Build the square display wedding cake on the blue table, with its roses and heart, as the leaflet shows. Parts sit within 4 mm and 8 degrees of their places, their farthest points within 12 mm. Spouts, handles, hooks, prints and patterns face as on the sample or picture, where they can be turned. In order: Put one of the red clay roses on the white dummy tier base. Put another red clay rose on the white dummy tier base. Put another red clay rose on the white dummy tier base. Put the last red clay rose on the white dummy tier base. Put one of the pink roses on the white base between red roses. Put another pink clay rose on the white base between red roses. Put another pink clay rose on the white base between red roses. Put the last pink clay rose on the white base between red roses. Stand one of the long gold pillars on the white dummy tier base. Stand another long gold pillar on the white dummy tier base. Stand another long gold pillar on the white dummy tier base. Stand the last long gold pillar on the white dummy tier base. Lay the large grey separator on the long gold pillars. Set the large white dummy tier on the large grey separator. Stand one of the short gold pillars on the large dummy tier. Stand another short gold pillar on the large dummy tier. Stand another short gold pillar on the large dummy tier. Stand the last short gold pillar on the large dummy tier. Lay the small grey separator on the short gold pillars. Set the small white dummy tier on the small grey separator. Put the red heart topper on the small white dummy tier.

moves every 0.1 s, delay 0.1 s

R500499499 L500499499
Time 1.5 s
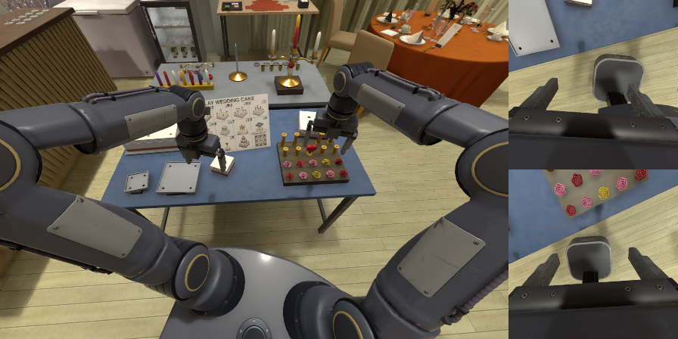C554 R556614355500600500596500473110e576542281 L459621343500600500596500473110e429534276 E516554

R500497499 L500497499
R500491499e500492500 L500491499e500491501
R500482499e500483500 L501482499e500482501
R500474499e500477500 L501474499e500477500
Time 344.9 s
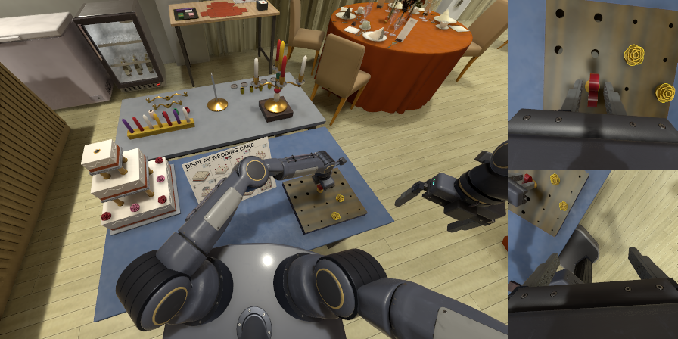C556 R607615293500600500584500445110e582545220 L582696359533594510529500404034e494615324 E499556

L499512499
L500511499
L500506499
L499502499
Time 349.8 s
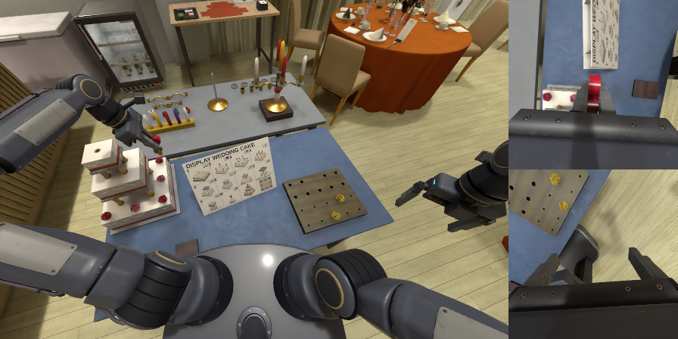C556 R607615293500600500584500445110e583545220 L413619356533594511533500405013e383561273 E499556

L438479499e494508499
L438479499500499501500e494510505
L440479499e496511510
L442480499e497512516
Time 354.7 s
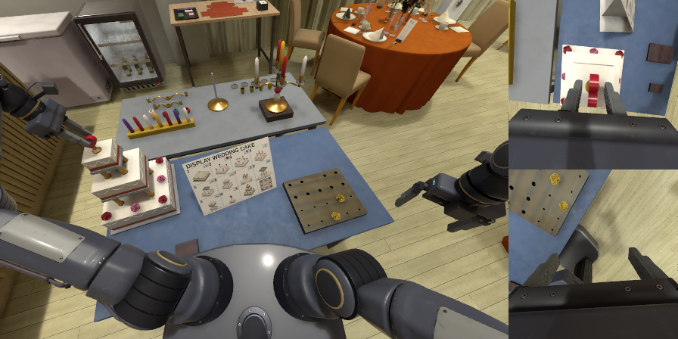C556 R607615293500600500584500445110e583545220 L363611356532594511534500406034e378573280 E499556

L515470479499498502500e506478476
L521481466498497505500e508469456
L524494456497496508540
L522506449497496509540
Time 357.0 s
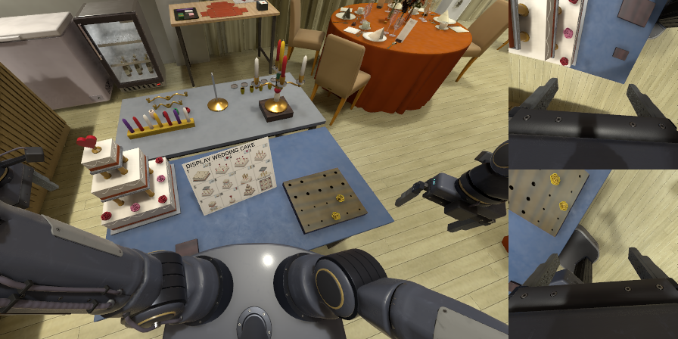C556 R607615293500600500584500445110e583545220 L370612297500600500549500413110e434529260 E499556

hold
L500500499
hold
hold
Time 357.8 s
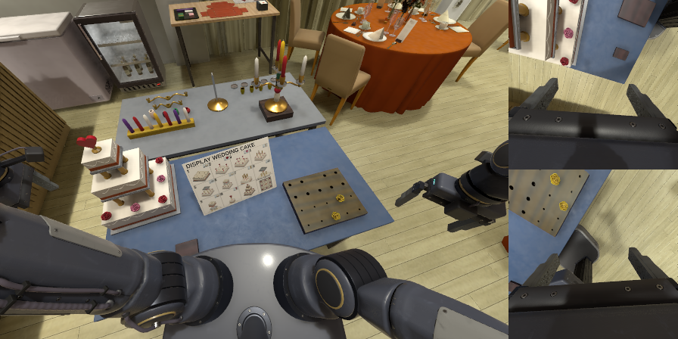C556 R607615293500600500584500445110e583545220 L370612298500600500549500413110e433529259 E499556

hold
hold
hold
hold
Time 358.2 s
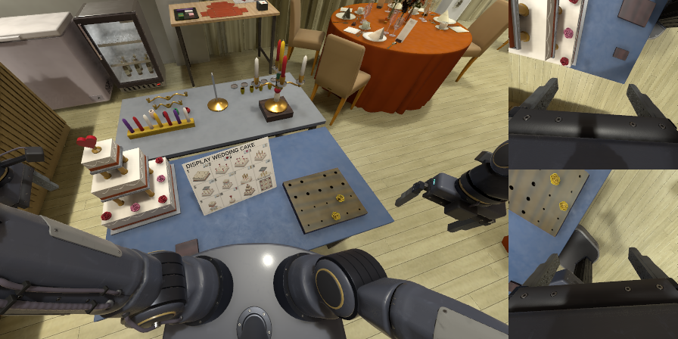C556 R607615293500600500584500445110e583545220 L370612298500600500549500413110e433529259 E499556

done
